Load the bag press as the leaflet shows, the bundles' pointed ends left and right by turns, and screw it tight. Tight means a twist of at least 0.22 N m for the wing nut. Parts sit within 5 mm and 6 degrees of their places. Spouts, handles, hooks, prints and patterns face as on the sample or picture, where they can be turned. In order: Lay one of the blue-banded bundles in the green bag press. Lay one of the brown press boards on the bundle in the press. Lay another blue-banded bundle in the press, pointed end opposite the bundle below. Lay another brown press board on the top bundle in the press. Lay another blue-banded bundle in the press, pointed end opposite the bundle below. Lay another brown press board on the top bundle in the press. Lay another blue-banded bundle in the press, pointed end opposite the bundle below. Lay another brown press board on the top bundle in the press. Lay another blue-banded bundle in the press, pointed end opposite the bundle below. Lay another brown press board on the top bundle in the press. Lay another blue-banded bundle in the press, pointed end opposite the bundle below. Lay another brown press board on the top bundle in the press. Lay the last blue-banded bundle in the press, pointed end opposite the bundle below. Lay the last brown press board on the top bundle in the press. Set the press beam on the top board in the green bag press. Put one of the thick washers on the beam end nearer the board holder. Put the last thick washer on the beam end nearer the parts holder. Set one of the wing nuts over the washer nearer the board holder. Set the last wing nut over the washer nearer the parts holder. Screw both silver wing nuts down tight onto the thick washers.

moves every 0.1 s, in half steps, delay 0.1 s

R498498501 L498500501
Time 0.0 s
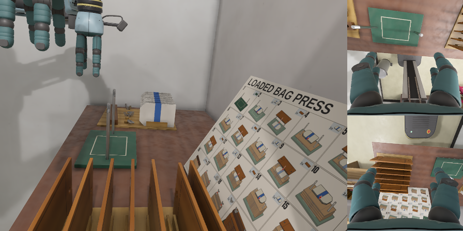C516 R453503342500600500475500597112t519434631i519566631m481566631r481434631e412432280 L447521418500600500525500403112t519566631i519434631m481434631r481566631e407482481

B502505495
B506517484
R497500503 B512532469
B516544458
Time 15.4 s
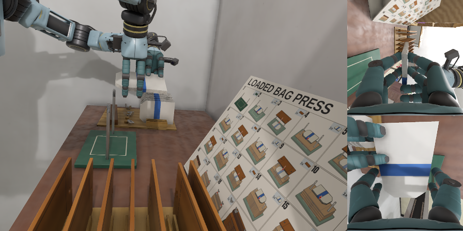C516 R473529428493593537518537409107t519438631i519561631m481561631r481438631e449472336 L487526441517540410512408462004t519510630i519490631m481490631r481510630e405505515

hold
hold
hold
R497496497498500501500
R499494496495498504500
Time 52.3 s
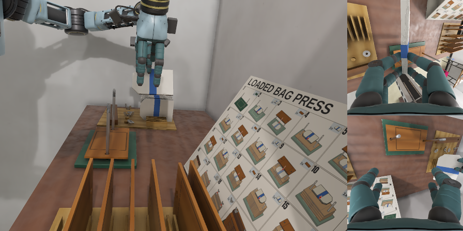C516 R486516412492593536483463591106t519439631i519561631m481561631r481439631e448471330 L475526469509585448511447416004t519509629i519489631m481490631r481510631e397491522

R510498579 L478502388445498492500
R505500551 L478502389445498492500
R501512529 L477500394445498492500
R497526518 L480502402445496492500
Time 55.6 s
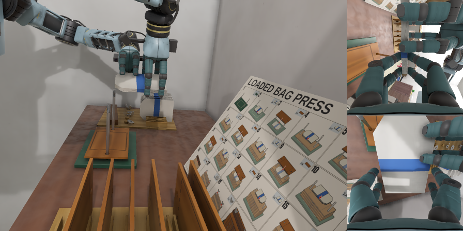C516 R487528430494595532481468593101t519442631i519559631m481559632r481441631e449474348 L469526437517538409506407463004t519509630i519489631m481490631r481510631e392501522

Rt500504500i500495500m500490500r500504500
Rm500501500
Rt500504501i500492501m500496501r500506501
Rt500507500i500490501m500494501r500510501
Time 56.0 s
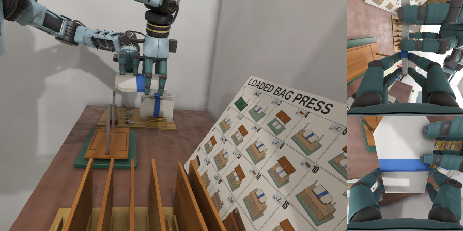C516 R487528430494595532481468593091t519447631i519554631m481554631r481446631e449474348 L469526437517538409506407463004t519509630i519489631m481490631r481510631e392501522

Rm500493501
Rm500493501r500508501
Rt500505501
hold
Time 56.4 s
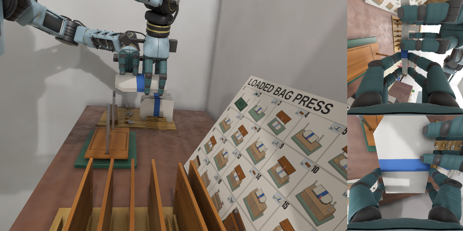C516 R487528430494595532481468593089t519448630i519553631m481553631r481448631e449474348 L469526437517538409506407463004t519509630i519489631m481490631r481510631e392501522

hold
L497500499t500486494i500525486m500525486r500476486
Lt500499500i500499500m500500501r500501500
Lt500502500i500498500m500498500r500502500
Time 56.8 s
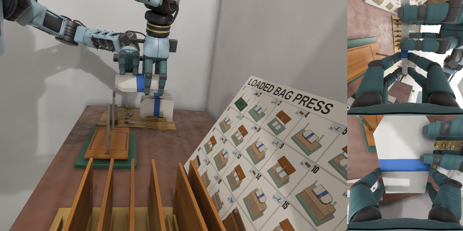C516 R487528430494595532481468593089t519448631i519553631m481553632r481448631e449474348 L469526437517538409506407463005t519510630i519489631m481490631r481511631e392501522

Lt500504500i500496500m500496500r500504500
L497500499t500510500i500490500m500489499r500510500
L497502499t500524500i500477500m500476499r500522500
Lt500519500i500481500m500480499r500519500
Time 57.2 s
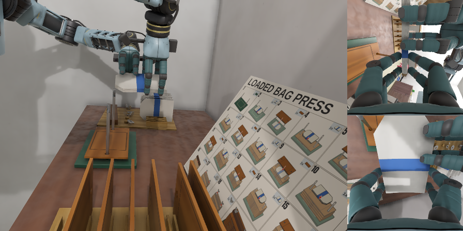C516 R487528430494595532481468593088t519448631i519552631m481553632r481448631e449474348 L469527437517538409506407463019t519517631i519483631m481483631r481517631e391501522

L498502501t500512500i500488500m500487500r500513500
L497498509m500496500r500505500
L492492521r500501500
R494498495498502501500 L488482543504500499500
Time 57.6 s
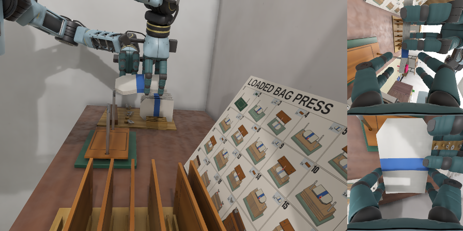C516 R487528430494595532481468593088t519449631i519552631m481553632r481448631e449474348 L469527438517538409506407463050t519533631i519467631m481467631r481533631e391500522

R490498495498508501500 L486474563508502500500
R482498495496520501500 L486474582521506502500
R475498493495534504500 L487476592533508504500
R470498491492544507500 L490478602544510505500
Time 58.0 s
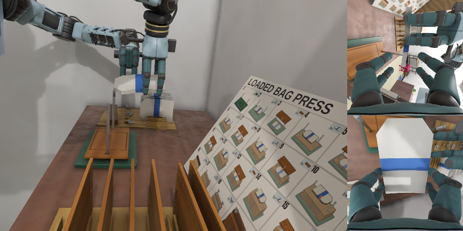C516 R486528430496595531487469594088t519449631i519552631m481553632r481448631e449473346 L467524449516543411505410457050t519533631i519467631m481467631r481533631e386495525

R467498489492548507500 L490480608550512505500
R464498490490550507500 L490480616552512505500
R464500490490550507500 L489480619552514505500
R464498490490552507500 L487480621552512507500
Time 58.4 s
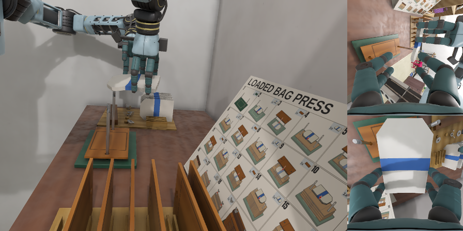C516 R481528429500596526514474596087t519449631i519552631m481553632r481448631e449470344 L466521467510565425504424435050t519533631i519467631m481467631r481533631e386490526

R464498490492552507500 L487482621554512506500
R464498490492552507500 L488482617554512506500
R464498490492552507500 L490482608552512507500
R464498490490550507500e494478508 L491484585545510505500
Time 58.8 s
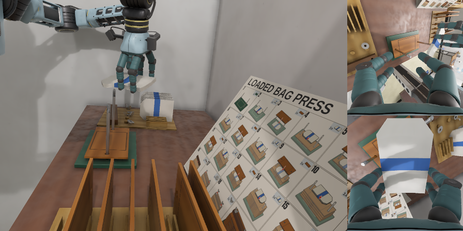C516 R475528428503598521542480588087t519449631i519552631m481553632r481448631e448467344 L464519487503584446501446416050t519533631i519467631m481467631r481533631e388488526

R464498490490550507500e493476511 L493488557535508504500
R464498490490550507500e493478513 L495494531
R464500490492552507500e493480513
R464506490492552507500
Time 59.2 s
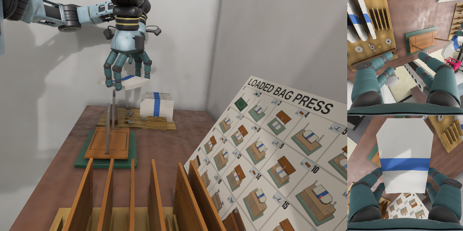C516 R470528426505599514566486574087t519449631i519552631m481553632r481448631e447463345 L463517497500592461498461408050t519533631i519467631m481467631r481533631e390487525

R464518492492552507500
R464542492492550507500 L499498496502500499500
R464568492490550507500
R468594491490552507500e505528528
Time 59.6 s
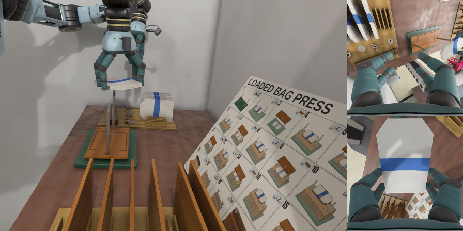C516 R464532425504600508585492552087t519449631i519552631m481553632r481448631e447463347 L463517497499593462498462407050t519533631i519467631m481467631r481533631e390487525

R470608492492552507500e506536532
R479612494492548507500e504542534
R484608495494544506500
R491588497495530504500
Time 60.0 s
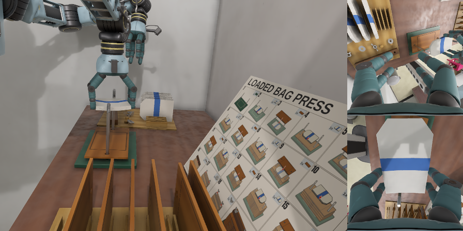C516 R460549424501600502596498527087t519449631i519552631m481553632r481448631e448469353 L463517497499593462498462407050t519533631i519467631m481467631r481533631e390487525

R495564497499518503500
R497536497
hold
hold
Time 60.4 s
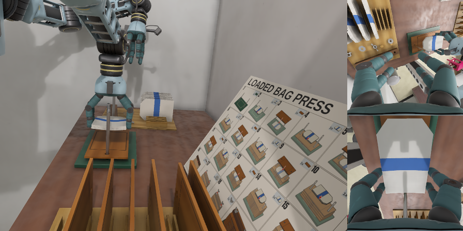C516 R459560424500600500599500516087t519449631i519552631m481553632r481448631e448473355 L463517497499593462498462407050t519533631i519467631m481467631r481533631e390487525

hold
L497498499
hold
R499506498
R499522498
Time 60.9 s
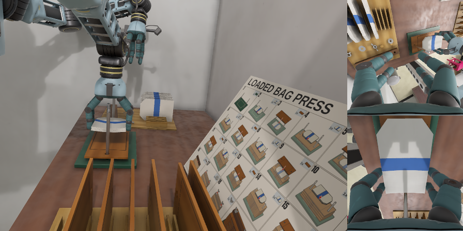C516 R459560424500600500599500516087t519449631i519552631m481553632r481448631e448474355 L463517497499593462498462407050t519533631i519467631m481467631r481533631e390487525

R497542497
R497564497
R497566497
R497552499
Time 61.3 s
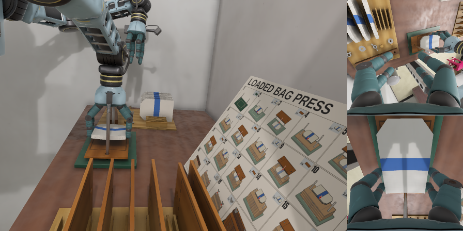C516 R459569424499600500599500516087t519449631i519552631m481553632r481448631e448479356 L463517497499593462498462407050t519533631i519467631m481467631r481533631e390487525

R499532498
R499514498499500498500
hold
hold
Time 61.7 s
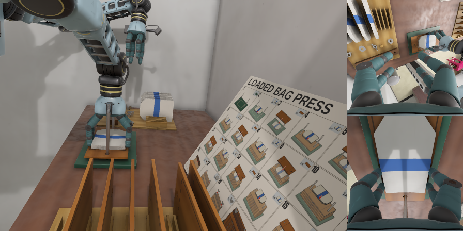C516 R460573424500600500599500516088t519448631i519553631m481553632r481448631e448482357 L463517497499593462498462407050t519533631i519467631m481467631r481533631e390487525

hold
Rt500503500i500495501m500497500r500504500
R497498497t500501500i500501500m500501500r500501500e498494507
Rt500498500i500502500m500502500r500498500
R497496499t500496500i500504500m500504500r500496500
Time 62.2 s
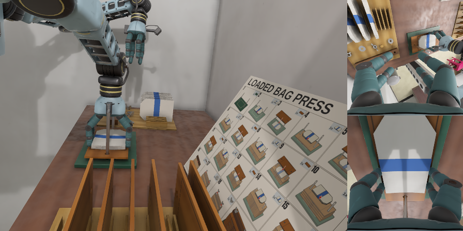C516 R460573424500600500599500516090t519448631i519554631m481554631r481448631e448481358 L463517497499593462498462407050t519533631i519467631m481467631r481533631e390487525

R497490499t500493500i500506500m500506500r500494500
R497482499i500504500m500504500
R499472496t500497500m500501500
R499468496
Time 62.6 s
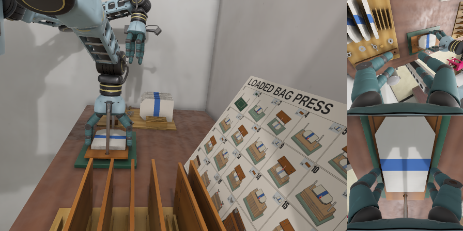C516 R459571424500600500599500516102t519441631i519559631m481559631r481442631e448479357 L463517497499593462498462407050t519533631i519467631m481467631r481533631e390487525

R499474498m500499500
R497486499
hold
hold
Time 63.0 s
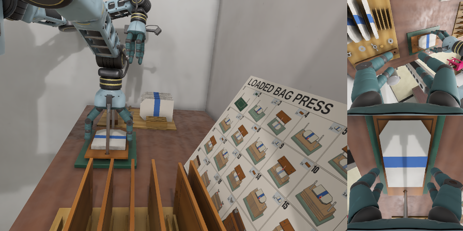C516 R459568424500600500599500516102t519441631i519559631m481558631r481441631e448478357 L463517497499593462498462407050t519533631i519467631m481467631r481533631e390487525

hold
R499478496t500512500i500486501m500489500r500512500 Lt500512500i500487500m500488500r500512500
R497452497 Lt500524500i500476500m500476500r500524500
R499416498t500512500i500487500m500489500r500512500 Lt500529500i500465498m500466498r500535498
R497388499t500512500i500489500m500489500r500512500e496444480 Lt500526497i500470496m500470496r500530496
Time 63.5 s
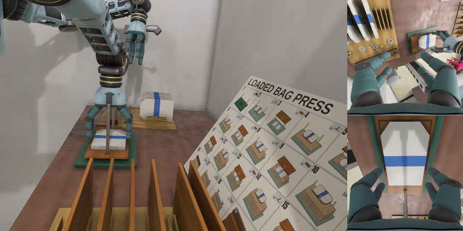C516 R460563424500600500599500516081t519451631i519549631m481550631r481450631e448474355 L463517497499593462498462407079t519549631i519454632m481453632r481546632e390487525

R499368498t500512500i500489500m500489500r500512500e492432480 Lt500518496r500520496
R498364492t500512500i500488500m500489500r500512500e489430478
R499378477t500512500i500488500m500489500r500512500
R502402453t500512500i500488500m500489500r500512500
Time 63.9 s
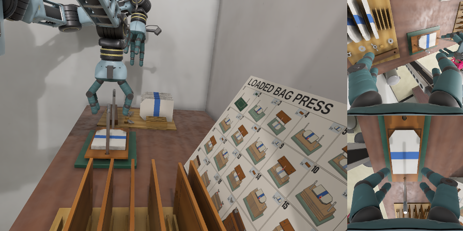C516 R460543424501600500599499516056t519465631i519537631m481538631r481463631e447463351 L463517497499593462498462407112t519571628i519430628m481429628r481571628e390487525

R509438420500500500500t500512500i500488500m500488500r500512500
R514468389t500512500i500488500m500488500r500512500
R517488365t500505500i500488500m500487500r500512500e488486380
R519496352t500505500i500494500m500494500r500506500e479490372
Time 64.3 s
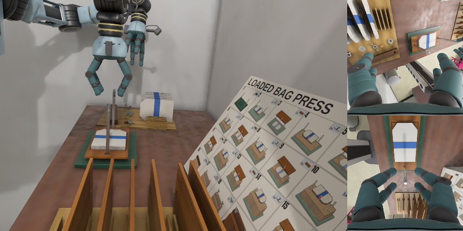C516 R461533411501600501599499516028t519479631i519524631m481526632r481476631e446459335 L463517497499593462498462407112t519572628i519429628m481429628r481572628e390487525

R518500348t500504500i500495500m500494500r500506500e468494370
R517500346497500499500t500503500i500496499m500496499r500504499
R517502346t500506498i500491497m500491497r500508497
R519502345t500501500i500499500m500497500r500501500
